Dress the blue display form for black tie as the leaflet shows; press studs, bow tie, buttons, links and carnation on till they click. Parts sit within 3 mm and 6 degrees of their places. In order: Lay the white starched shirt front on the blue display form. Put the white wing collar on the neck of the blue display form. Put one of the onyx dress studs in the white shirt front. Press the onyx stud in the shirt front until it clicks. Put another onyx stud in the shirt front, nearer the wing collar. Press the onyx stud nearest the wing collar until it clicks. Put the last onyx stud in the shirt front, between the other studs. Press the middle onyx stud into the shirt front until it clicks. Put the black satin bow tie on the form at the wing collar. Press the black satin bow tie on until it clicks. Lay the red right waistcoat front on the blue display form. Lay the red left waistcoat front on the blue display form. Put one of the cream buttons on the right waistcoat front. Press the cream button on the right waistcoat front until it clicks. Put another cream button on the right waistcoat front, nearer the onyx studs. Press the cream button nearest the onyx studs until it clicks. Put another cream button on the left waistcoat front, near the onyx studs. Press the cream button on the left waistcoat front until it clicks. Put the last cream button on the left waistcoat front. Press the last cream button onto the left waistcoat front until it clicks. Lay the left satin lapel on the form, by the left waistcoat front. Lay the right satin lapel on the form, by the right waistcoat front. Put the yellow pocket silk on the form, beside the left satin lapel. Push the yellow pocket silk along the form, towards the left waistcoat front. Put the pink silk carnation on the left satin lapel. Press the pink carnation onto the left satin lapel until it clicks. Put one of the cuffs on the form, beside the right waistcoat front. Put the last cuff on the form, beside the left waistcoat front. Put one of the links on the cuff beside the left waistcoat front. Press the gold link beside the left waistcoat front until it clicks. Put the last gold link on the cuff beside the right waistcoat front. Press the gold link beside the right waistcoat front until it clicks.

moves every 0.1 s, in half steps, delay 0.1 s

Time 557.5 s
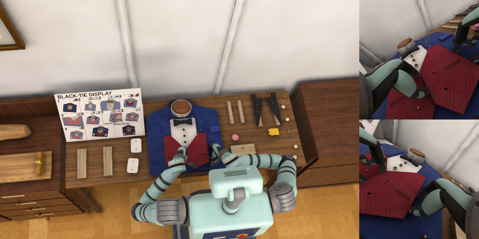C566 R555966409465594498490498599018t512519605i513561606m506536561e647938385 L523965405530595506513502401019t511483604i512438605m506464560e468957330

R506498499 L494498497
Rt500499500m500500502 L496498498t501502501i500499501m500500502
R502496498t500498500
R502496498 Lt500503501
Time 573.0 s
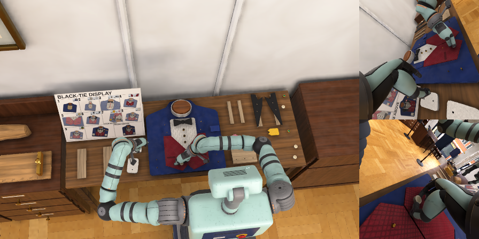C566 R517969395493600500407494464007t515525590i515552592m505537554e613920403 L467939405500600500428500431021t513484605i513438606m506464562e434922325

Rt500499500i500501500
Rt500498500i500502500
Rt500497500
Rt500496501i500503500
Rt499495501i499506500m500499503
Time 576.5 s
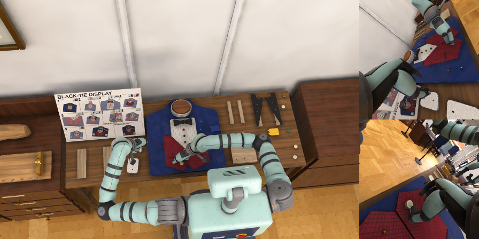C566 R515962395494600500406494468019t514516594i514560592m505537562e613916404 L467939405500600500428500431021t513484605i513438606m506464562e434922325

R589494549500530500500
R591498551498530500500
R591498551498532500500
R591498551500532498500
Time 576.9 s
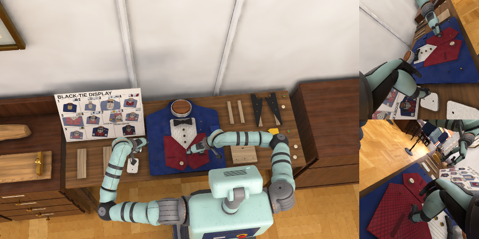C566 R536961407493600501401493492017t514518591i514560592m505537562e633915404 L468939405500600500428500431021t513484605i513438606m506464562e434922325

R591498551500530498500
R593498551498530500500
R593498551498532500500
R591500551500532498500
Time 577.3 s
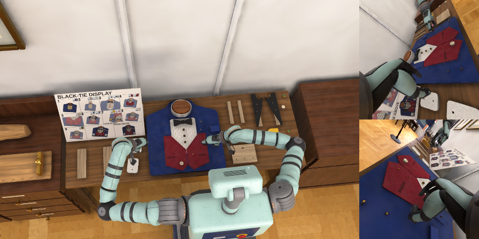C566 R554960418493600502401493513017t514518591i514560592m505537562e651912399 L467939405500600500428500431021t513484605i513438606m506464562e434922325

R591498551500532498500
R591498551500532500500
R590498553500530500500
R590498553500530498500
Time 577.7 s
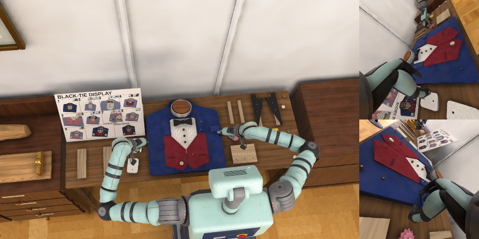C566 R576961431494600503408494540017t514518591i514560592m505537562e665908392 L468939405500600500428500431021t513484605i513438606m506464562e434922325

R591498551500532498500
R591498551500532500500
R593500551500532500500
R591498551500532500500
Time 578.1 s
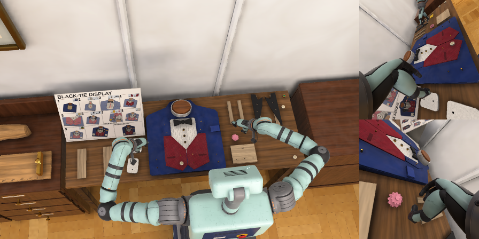C566 R597961443495600504421494561017t514518591i514560592m505537562e674904385 L468939405500600500428500431021t513484605i513438606m506464562e434922325

R591498551500532500500
R591498551500532498500
R589498551500532498500
R591498551500532500500
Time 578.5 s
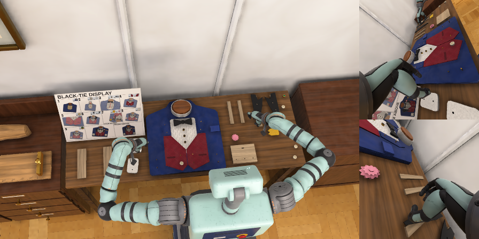C566 R617961455497600504438495578017t514518591i514560592m505537562e679901381 L468939405500600500428500431021t513484605i513438606m506464562e434922325

R591498551500532500500
R589498551500532498500
R587496551502530498500
R585498548502530498500
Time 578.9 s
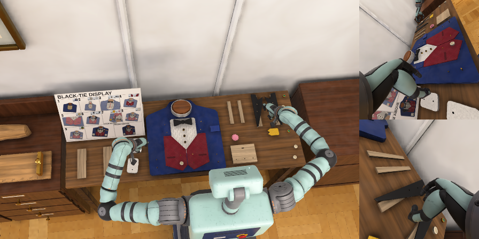C566 R637961467497600504458495591017t514518591i514560592m505537562e679900380 L468939405500600500428500431021t513484605i513438606m506464562e434922325

R577500544500528498500
R570504541500524500500
R558514535500522500500
R547524528500518498500
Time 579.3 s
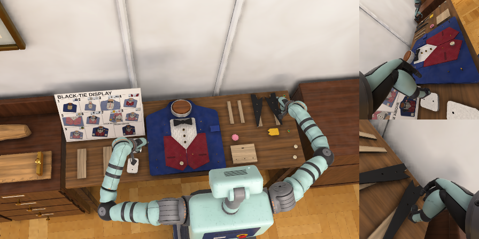C566 R653962476498600504477495597017t514518591i514560592m505537562e677901382 L468939405500600500428500431021t513484605i513438606m506464562e434922325

R538526521502514498500
R530526518502510498500
R521522513500508498500
R515514508500506498500
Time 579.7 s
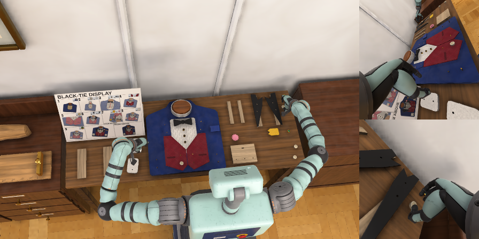C566 R661968481499600504486495599017t514518591i514560592m505537562e673906386 L468939405500600500428500431021t513484605i513438606m506464562e434922325

R509506505
R502500500502502500500
R500498498
R500498498
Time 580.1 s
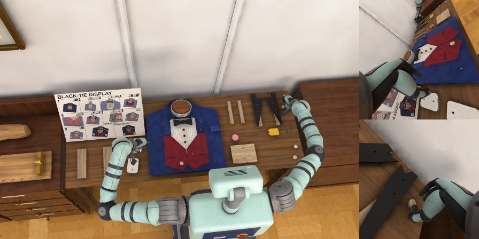C566 R663970482499600505490495599017t514518591i514560592m505537562e671908387 L468939405500600500428500431021t513484605i513438606m506464562e434922325

hold
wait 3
R496496498
hold
hold
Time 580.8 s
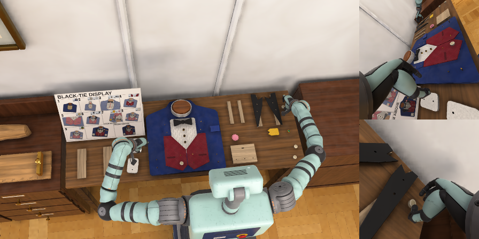C566 R663970483499600505490495599017t514518591i514560592m505537562e671908387 L468939405500600500428500431021t513484605i513438606m506464562e434922325

hold
R501504494
R501510494500500498500
R498512496
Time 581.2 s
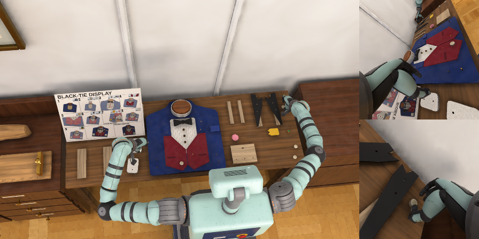C566 R663971482499600505490495599017t514518591i514560592m505537562e671908387 L468939405500600500428500431021t513484605i513438606m506464562e434922325

R498512496
R500510496
R500506498
hold
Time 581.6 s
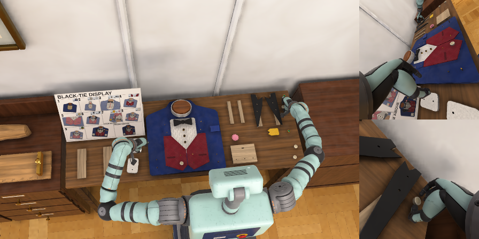C566 R663974482500600505490495599017t514518591i514560592m505537562e670909387 L468939405500600500428500431021t513484605i513438606m506464562e434922325

R500498498
hold
hold
Rt499501499
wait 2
Rt501504500i501495500
hold
Ri501495500
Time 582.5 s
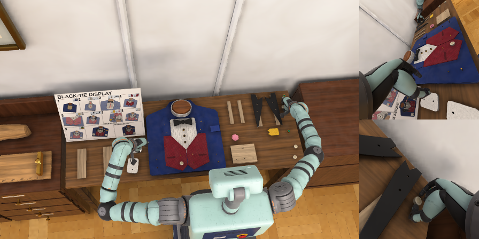C566 R663975482500600505490495599015t514520590i514559592m505537562e670910387 L468939405500600500428500431021t513484605i513438606m506464562e434922325

Rt500503500i500495500
Ri500495500
Rt500502500i501495500
Rt500499500i501499499
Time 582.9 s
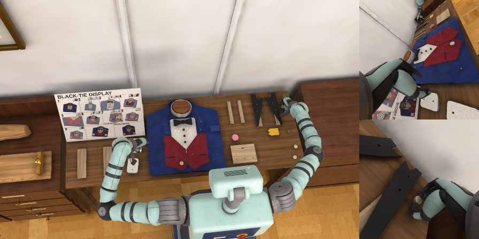C566 R663975482500600505490495599009t515524591i515553592m505537562e670910387 L468939405500600500428500431021t513484605i513438606m506464562e434922325

Rt500501499i501497498m500500498
Rt500502498m500500497
Rt500505498i500496498
R498490496m500500497
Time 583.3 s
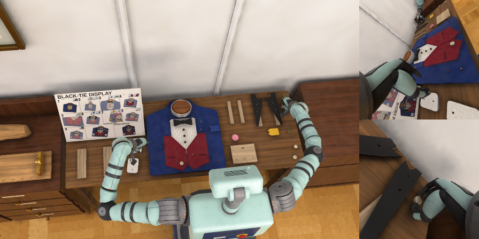C566 R663975482500600505490495599009t514523590i515552591m505537561e670910387 L468939405500600500428500431021t513484605i513438606m506464562e434922325

R498478496m500500497
R491466493500498500500
R476456485500492500500i501496499m500500497
R458450477500488500500
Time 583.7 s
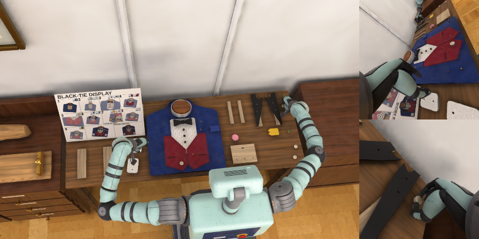C566 R662971481500600505489495599007t514525590i515552591m505537557e672908386 L468939405500600500428500431021t513484605i513438606m506464562e434922325

R443448469500484502500
R428458461500478502500
R415476454500472500500
R407488451500470500500e509488493
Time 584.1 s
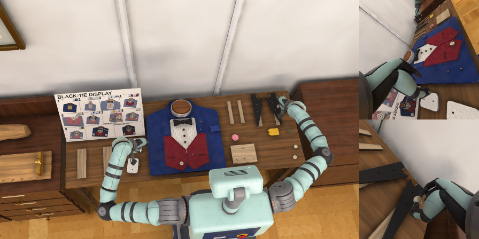C566 R650962475499600505477495597007t514525590i515552592m505537555e677902382 L468939405500600500428500431021t513484605i513438606m506464562e434922325

R403496450500470502500
R403498448498470502500
R403496448498470502500
R403496448500470502500
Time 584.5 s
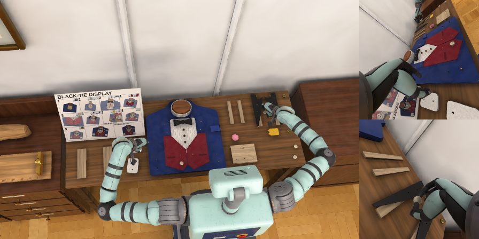C566 R630961465499600505456495590007t514525590i515552592m505537555e679900381 L468939405500600500428500431021t513484605i513438606m506464562e434922325

R403498448500470502500
R403498450500470500500
R403498450500470500500
R405498448498470502500t501502499i500495498m500501499
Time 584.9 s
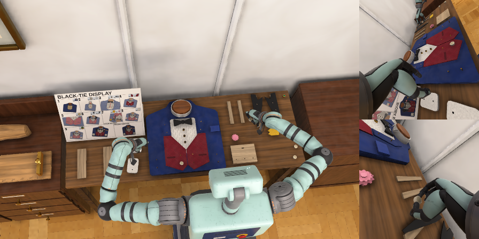C566 R608960454498600505437494578007t514525590i515552592m505537555e676903384 L468939405500600500428500431021t513484605i513438606m506464562e434922325

R405496448498470502500
R405496450500470500500
R407498451500470500500
R405496448500470502500
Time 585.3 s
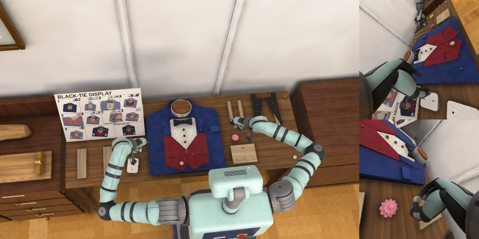C566 R587960443497600504421495561007t515525590i515552592m505538554e669906389 L468939405500600500428500431021t513484605i513438606m506464562e434922325

R405496448500472502500
R407496451500472500500
R407498451500470500500
R407498449500470500500
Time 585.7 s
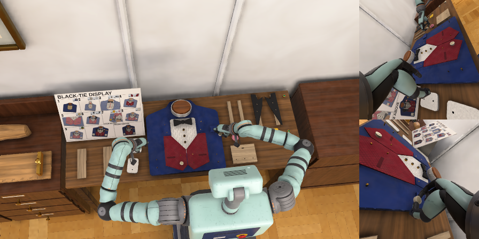C566 R566960432496600503410495543008t515525590i515552592m505538554e658910396 L468939405500600500428500431021t513484605i513438606m506464562e434922325

R407496451500472502500
R409496451500472502500
R411496451500472500500
R417496456500474500500
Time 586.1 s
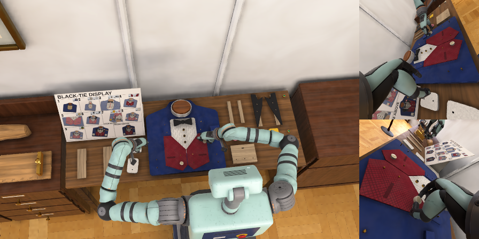C566 R545960422495600502402495521008t515525590i515552592m505538554e642913403 L467939405500600500428500431021t513484605i513438606m506464562e434922325

R424496459500476502500
R434498462500480502500
R442502467500482500500
R451504472502484500500
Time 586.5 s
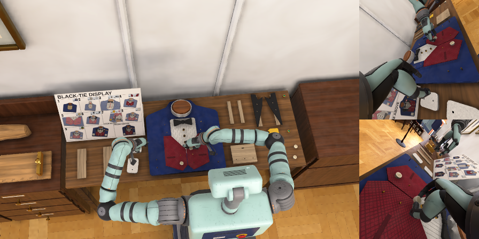C566 R529961414495600501400495505008t515525590i515552592m505538554e625914406 L467939405500600500428500431021t513484605i513438606m506464562e434922325

R459506475502486502500
R468506480500490502500
R476504485500492502500
R485502490
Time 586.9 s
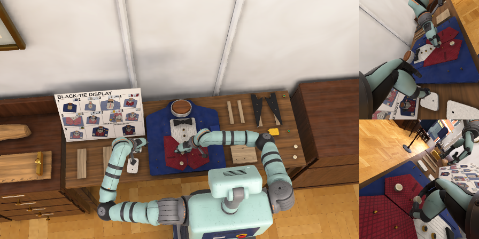C566 R517963408495600501400495492007t515525590i515552592m505538554e615915405 L467939405500600500428500431021t513484605i513438606m506464562e434922325

R495500495500498500500
hold
hold
R502496498
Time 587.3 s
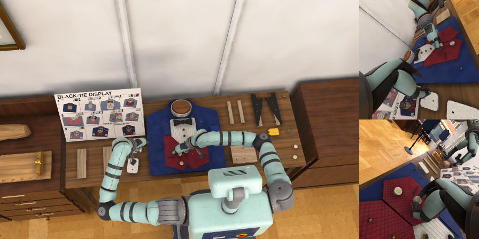C566 R515963406495600500401495490007t515525590i515552592m505538554e613916405 L467939405500600500428500431021t513484605i513438606m506464562e434922325

hold
hold
hold
hold
hold
R504498498
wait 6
Rt499502499
hold
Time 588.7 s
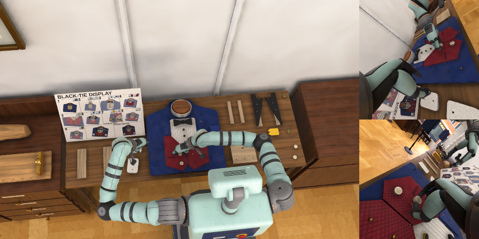C566 R515963406495600500401495490007t515525590i515552592m505538554e613916405 L467939405500600500428500431021t513484605i513438606m506464562e434922325

R504502498502500500500
R506510499506500501500
R506516497508500501500
R504514497
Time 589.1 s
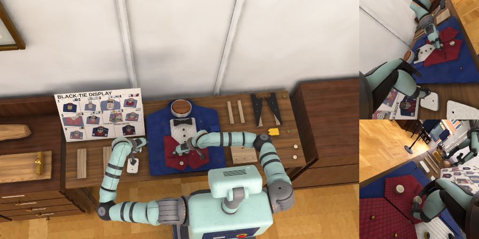C566 R516965407495600503401495490007t515525590i515552592m505538554e614917404 L467939405500600500428500431021t513484605i513438606m506464562e434922325

R502508498
R502506498
R502504498
R502502498
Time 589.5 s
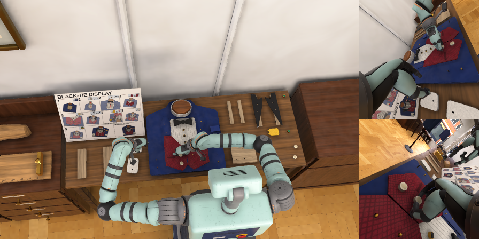C566 R516968406495600504401495490007t515525590i515552592m505538554e614918404 L467939405500600500428500431021t513484605i513438606m506464562e434922325

hold
R502498498
hold
R502498498
